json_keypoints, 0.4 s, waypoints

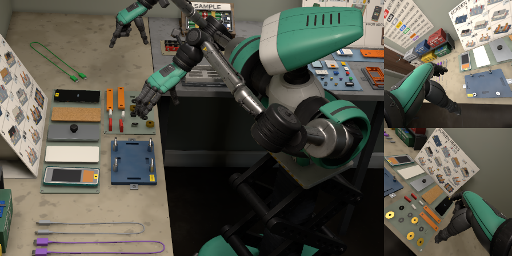R 402 -477 234, 0 4 -100, 99 -12 -1, 72, tips 15 -12 123, 15 105 124, 6 43 75, -10 40 66, -21 39 60. L 491 -79 257, 0 0 -100, -100 0 0, 96, tips 15 12 123, 21 -106 124, 4 -106 125, -13 -107 122, -28 -104 102. Base. Camera 1198 1230 1247, -44 -69 -58, -88 47 10
{"right": {"points": [402.7, -482.2, 353.7, 356.8, -471.3, 234.2, 447.7, -482.7, 233.4], "thumb": [15.1, -12.3, 123.0], "index": [15.0, 105.4, 123.7], "middle": [5.9, 43.2, 74.7], "ring": [-9.8, 39.9, 66.0], "little": [-21.5, 38.6, 60.2]}, "left": {"points": [491.1, -79.0, 376.9, 433.0, -79.1, 257.0, 549.0, -79.0, 256.9], "thumb": [15.1, 12.0, 123.1], "index": [21.1, -105.7, 124.2], "middle": [4.0, -106.2, 125.3], "ring": [-12.5, -106.9, 121.6], "little": [-28.1, -104.4, 102.2]}, "base": [0.0, 0.0, 0.000]}

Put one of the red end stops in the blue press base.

{"right": {"points": [437.5, -514.0, 299.2, 392.9, -488.3, 181.5, 480.7, -514.3, 178.2], "thumb": [14.9, -12.0, 123.1], "index": [14.9, 105.7, 124.2], "middle": [5.9, 43.2, 74.6], "ring": [-9.9, 40.0, 66.4], "little": [-21.3, 38.6, 60.1]}, "left": {"points": [490.9, -78.8, 376.6, 432.8, -78.9, 256.6, 548.8, -78.8, 256.6]}, "base": [0.0, -0.1, 0.000]}
